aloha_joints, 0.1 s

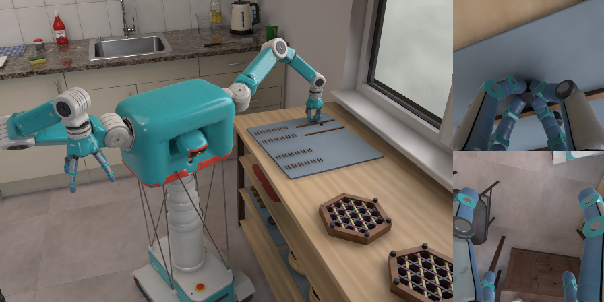R joints 169 108 -128 110 120 -115 -1, 303 -446 344, 0 0 -100, 83 56 0, 126, tips 0 -73 123, 72 0 123, 0 72 123, -72 0 123. L joints 65 130 -127 80 -38 48 31, 41 774 22, 0 0 -100, -15 99 0, 10, tips 0 11 123, 12 0 123, 0 -12 123, -12 0 122. Torso joints 315. Base. Camera 1308 -701 974, -70 51 -51, 60 80 -3
[1.135, 2.273, -2.221, 1.397, -0.663, 0.832, 0.538, 0.08, 0.000, 0.011, 0.123, 0.012, 0.000, 0.123, 0.000, -0.012, 0.123, -0.012, 0.000, 0.122, 2.944, 1.883, -2.238, 1.919, 2.097, -2.010, -0.016, 1.00, 0.000, -0.073, 0.123, 0.072, 0.000, 0.123, 0.000, 0.072, 0.123, -0.072, 0.000, 0.123, 0.315, 0.000, 0.000, 0.000]

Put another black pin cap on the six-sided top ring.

[1.123, 2.283, -2.198, 1.402, -0.672, 0.843, 0.544, 0.00, 0.000, 0.003, 0.118, 0.000, 0.000, 0.116, 0.000, 0.000, 0.116, 0.000, 0.000, 0.116, 2.944, 1.884, -2.238, 1.919, 2.097, -2.010, -0.016, 1.00, 0.000, -0.073, 0.123, 0.072, 0.000, 0.123, 0.000, 0.072, 0.123, -0.072, 0.000, 0.123, 0.315, 0.000, 0.000, 0.000]
